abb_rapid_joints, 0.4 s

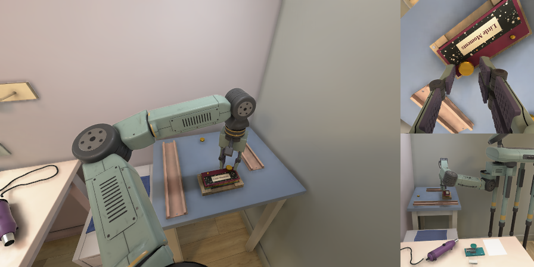R joints -30 102 74 116 72 98 125, 582 -211 73, 0 0 -100, 57 82 -1, 36. Torso joints 555. Base. Camera 241 -20 498, 78 -18 -60, -23 -97 0
MoveAbsJ [-29.7,101.7,74.3,116.4,72.1,98.2,125.1], vmax, fine, tool0;
g_MoveTo 36.1;
Set_torso [554.6];
Set_base [0.0,0.0,0.0];

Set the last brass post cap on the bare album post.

MoveAbsJ [-31.0,106.1,77.3,107.8,70.5,96.6,98.1], vmax, fine, tool0;
